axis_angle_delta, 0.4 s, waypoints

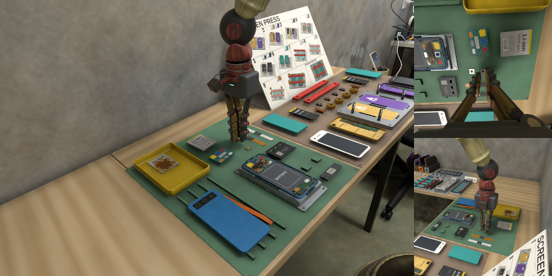R 658 47 35, 0 1 -100, 89 -46 0, 9. Camera 479 691 437, 34 -78 -52, -93 -35 -9

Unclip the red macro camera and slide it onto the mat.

position: 1.0 -0.9 -1.6; rotation: -1.00 -0.04 -0.07 0.7; gripper: 0.7
